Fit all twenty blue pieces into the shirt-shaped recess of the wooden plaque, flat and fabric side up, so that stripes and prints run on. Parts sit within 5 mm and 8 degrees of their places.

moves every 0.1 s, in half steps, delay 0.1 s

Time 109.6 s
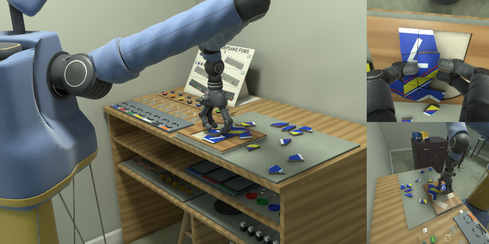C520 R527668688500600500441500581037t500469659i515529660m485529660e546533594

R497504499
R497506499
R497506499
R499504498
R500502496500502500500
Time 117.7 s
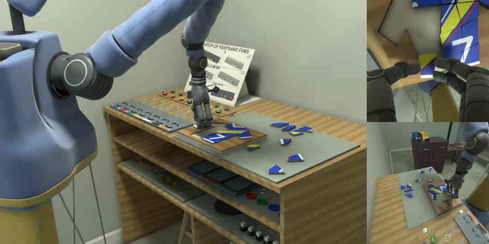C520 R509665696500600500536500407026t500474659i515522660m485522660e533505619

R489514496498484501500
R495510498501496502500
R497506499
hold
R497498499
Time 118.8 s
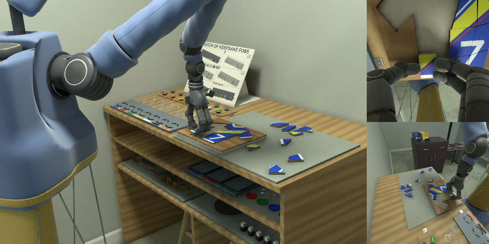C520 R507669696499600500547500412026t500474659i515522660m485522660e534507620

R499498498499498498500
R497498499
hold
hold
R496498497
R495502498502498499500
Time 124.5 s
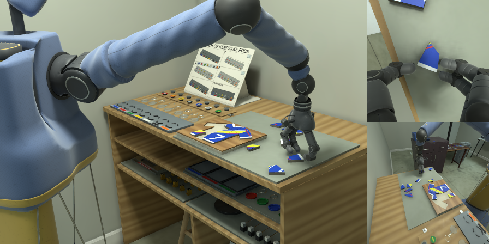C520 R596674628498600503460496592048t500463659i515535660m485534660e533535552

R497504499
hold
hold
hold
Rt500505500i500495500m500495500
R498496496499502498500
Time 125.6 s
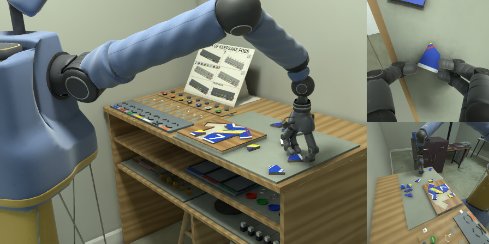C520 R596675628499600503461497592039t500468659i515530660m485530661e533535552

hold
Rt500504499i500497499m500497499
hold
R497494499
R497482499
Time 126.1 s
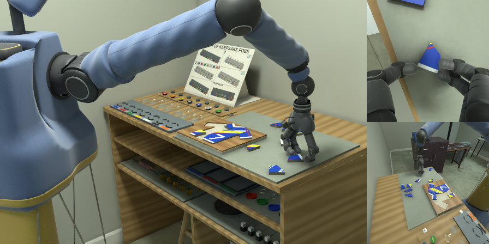C520 R596675628499600503461497592039t500468659i515530660m485530660e533535552

R496468500e496486504
R493456504500494500500
R486454507500486500500
R470460517500466500500
R451472531501442502500
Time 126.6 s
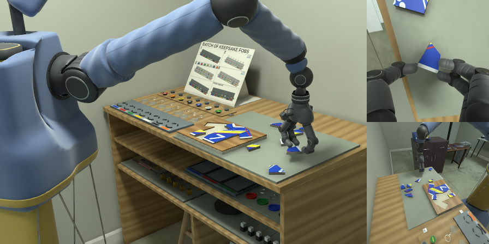C520 R593665630499600503449497586039t500468659i515530660m485530660e530528552

R434484542500422500500
R424492549500410500500
R418496550500404500500
R418496550501404502500
R419496549501404502500e504474540
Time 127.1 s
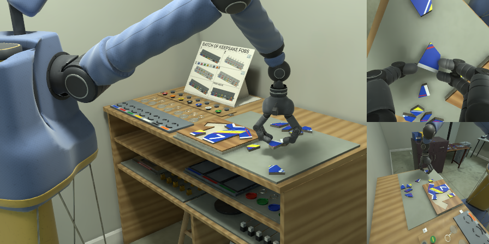C520 R576664641498600501405498531039t500468659i515530660m485530660e529521558

R420496551500404500500
R418496552502406499500
R418496552503406501500
R419496549503404501500
R419496549501404502500
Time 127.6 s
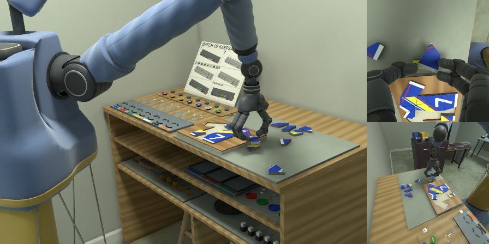C520 R553664656499600499421498438039t500468659i515530660m485530660e530514571

R419496549501404502500e507484550
R420498551503406501500e506484553
R418498552503406501500e506486553
R419496549503404501500e507488555
R419496549503404501500e506488557
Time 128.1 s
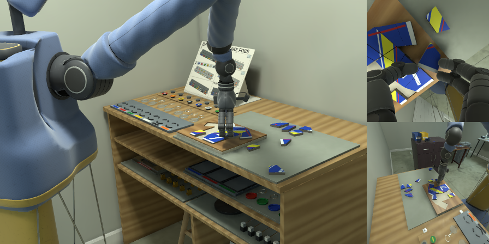C520 R532664670500600498499498400039t500468659i515530660m485530660e531508587

R419496549504406503500e504490558
R421498548502406504500e502488566
R424498549502410504500
R436502541503424501500
R451506531503442501500
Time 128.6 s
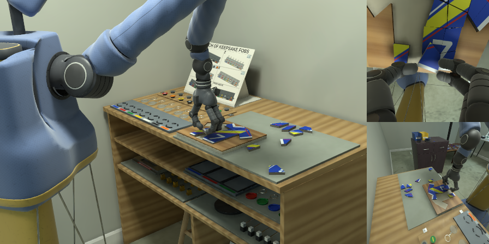C520 R512664683501600499573499432039t500468659i515530660m485530660e531503607

R470510517502466504500
R486510507502484504500
R496508500
R497504499
hold
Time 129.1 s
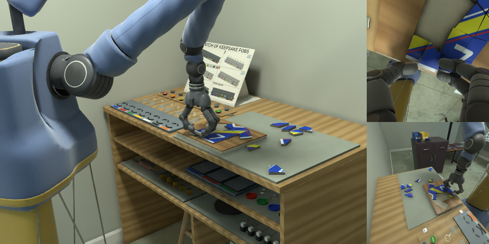C520 R508667685499600500584500445039t500468659i515530660m485530660e532504611

hold
hold
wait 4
R496498497
hold
hold
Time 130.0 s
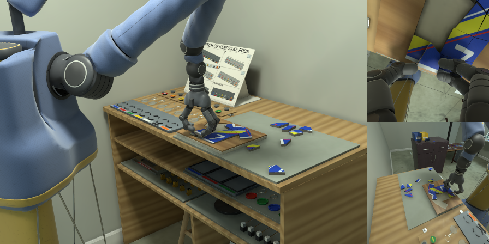C520 R508668685499600500583501445039t500468659i515530660m485530660e532505611

hold
hold
R497500499499502498500
R497502499
R497504499
R497506499
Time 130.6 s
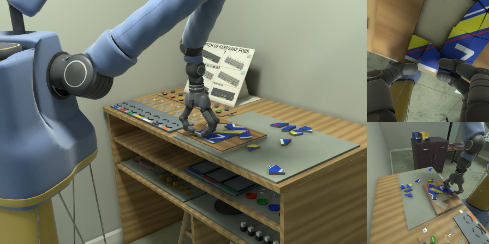C520 R508668685500600499583500444039t500468659i515530660m485530660e532505612

R496506497
R496506497
hold
R497500499
hold
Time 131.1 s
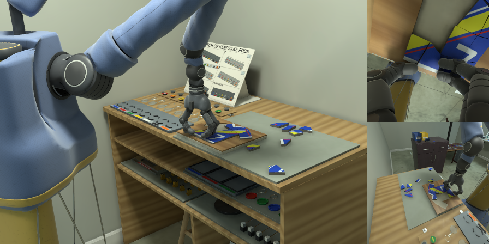C520 R508670685500600499583500444039t500468659i515530660m485530660e533506613

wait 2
Rt500502499i500498499m500498499
R497494499t500500501i500499500m500499500
R497490499t500498500i500502500m500502500
R497484499t500497500i500503500m500503500
R502480499500504500500m500504500
R509480500500512500500i500502500
R528484502500532500500
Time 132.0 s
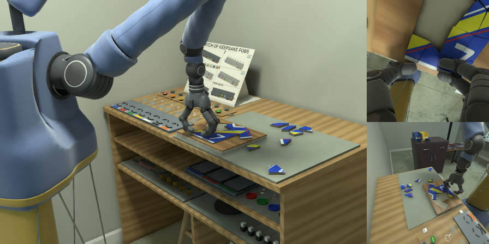C520 R509667685500600500582500442045t500465659i515533660m485533660e532504610

R547488504500554500500
R563492502499572498500e509514473
R575496503499582498500e511518477
R576496505499586498500
R578498504499588498500
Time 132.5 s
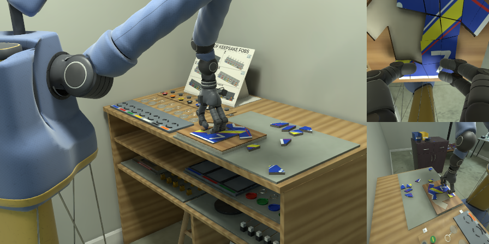C520 R524666686499600500536500407046t500465659i515533660m485534660e534508603

R578498504499588498500
R578498504497586499500
R577496502497586499500
R578496504498588496500
R577498502498588496500
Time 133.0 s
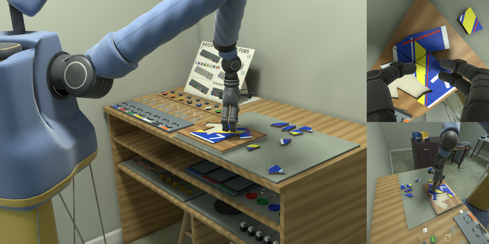C520 R546666687498600499456498410046t500465659i515533660m485534660e539516598

R578498504497588499500
R580498503497588499500
R578496504499586498500
R577496502499586498500
R577496502499588498500
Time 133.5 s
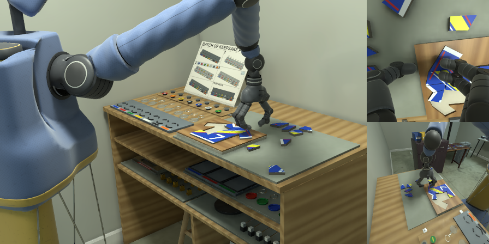C520 R565666688497600499407497463046t500465659i515533660m485534660e542523596

R578498504499588498500
R578498504499588498500
R578496504501586497500
R577496502501586497500
R575498503502586499500
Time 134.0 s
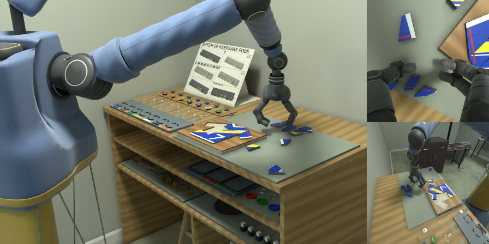C520 R589666689497600502413497549046t500465659i515533660m485534660e548535597

R572502502500584500500
R562508503499570498500
R546516502499552498500
R527522500501532497500
R511522499501516497500
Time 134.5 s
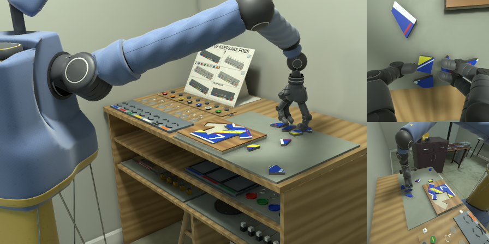C520 R606669690498600503459497591046t500465659i515533660m485534660e551542601

R499516498
R497510499
hold
hold
hold
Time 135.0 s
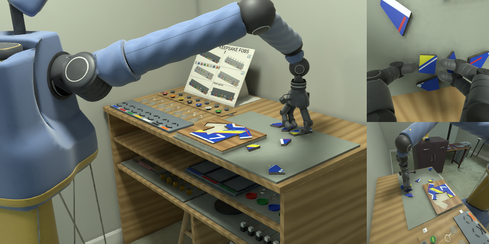C520 R607673690499600503463497593046t500465659i515533660m485534660e551543602

hold
hold
R496496500
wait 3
Rt500503500i500497500m500496500
hold
R497498499i500497500
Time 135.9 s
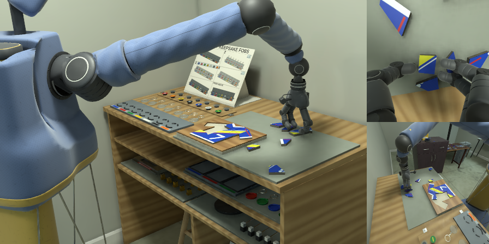C520 R607673690499600503463497593043t500467659i515532660m485532660e551543602

R497500499t500503499i500499500
R497502499t500501500i500499500
R497502499
hold
R497500499
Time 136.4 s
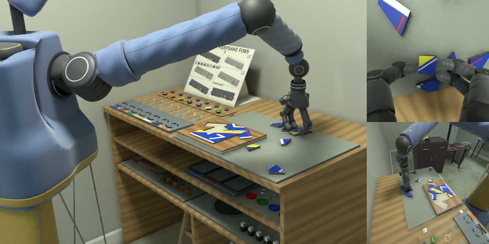C520 R607674690499600503463497593038t500469659i515530660m485530660e551544602

hold
hold
hold
R496496497t500505500i500495500m500495500
R496498497
Ri500495500m500495500
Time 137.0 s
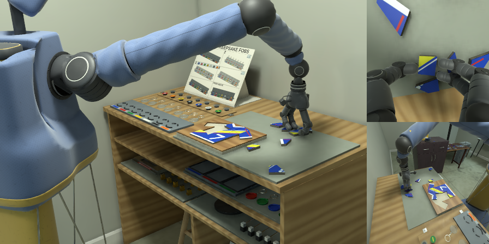C520 R607675690499600503463497593034t500471659i515527660m485527660e551544602

R497496499500502500500t500498500i500495500m500495500
Rt500499499i500499500m500499500
Rt500502498i500499499m500499499
hold
Rt500504499i500497499m500497499
hold
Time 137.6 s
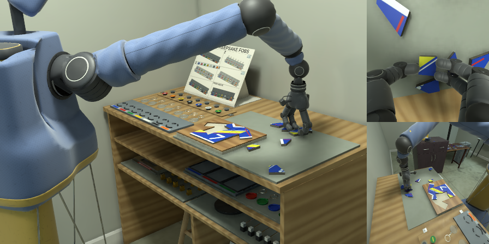C520 R607675690499600503464497593030t500472658i515525660m485525660e551544602

hold
R497482499
R496466500
R489454501
R478454500500498500500
R451460504500496500500
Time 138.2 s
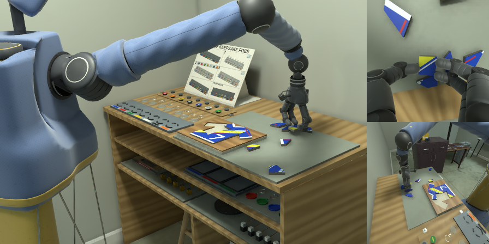C520 R605667690499600504463496593030t500472659i515524660m485524660e550541599

R420472511499494498500
R392484516497492499500
R375490518498490501500
R368494518498490501500
R368496518498490501500
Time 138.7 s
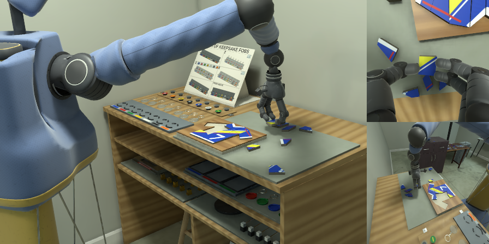C520 R577664694500600502456498590030t500472659i515524660m485524660e549538594

R369498520498490501500
R369498520499490503500
R368498518499490503500
R368496518499490503500e498488532
R369498520498490501500e499486543
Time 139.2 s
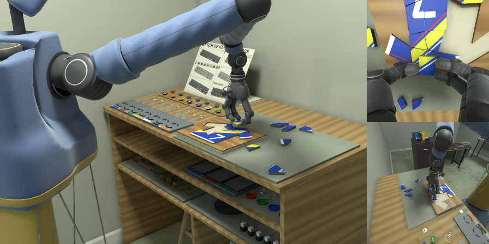C520 R543664700501600501448500586030t500472659i515524660m485524660e547533599

R375500518499490503500e496482547
R394504515499492503500e496484547
R419508511499494503500
R450510507
R475510504501498502500
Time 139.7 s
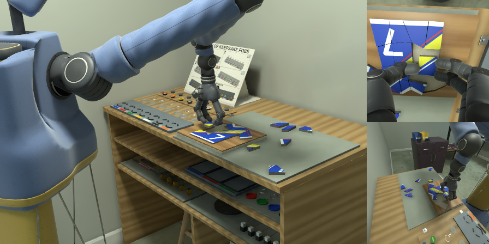C520 R520665703501600500443501582030t500472659i515524660m485524660e546528611

R491508500
R496504500
R498500501501500502500
hold
hold
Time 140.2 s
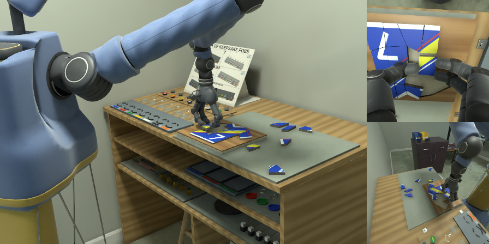C520 R518667704500600500443500582030t500472659i515524660m485524660e546529613

hold
R497498499
R497500499
R497504499
R497504499
R497504499
R497506499
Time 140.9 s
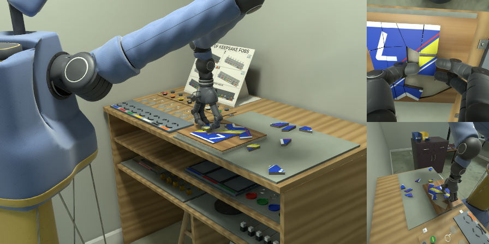C520 R518669704500600500443500582030t500472659i515524660m485524660e546529613

R497506499
R497506499
R496504500
R493502499
R493500499
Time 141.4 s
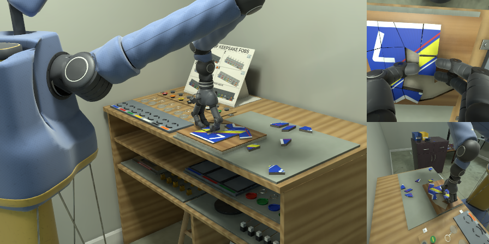C520 R518671704500600500443500582030t500472659i515524660m485524660e547530614

R496500500
R497500499
hold
hold
R497496499t500502499i500499500m500499500
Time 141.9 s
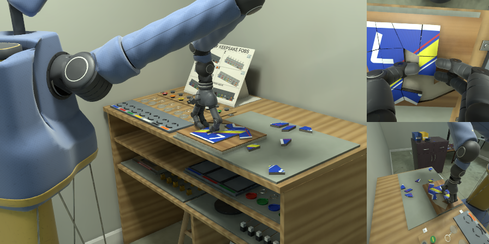C520 R518671704500600500443500582030t500472659i515524660m485524660e547530615

R497494499t500499500i500499500m500499500
R497486499t500498500i500502500m500502500
R497476499t500497500i500503500m500503500
R498468496500496500500t500494500i500508500m500508500
R503468492500488500500t500490505i500515509m500515509
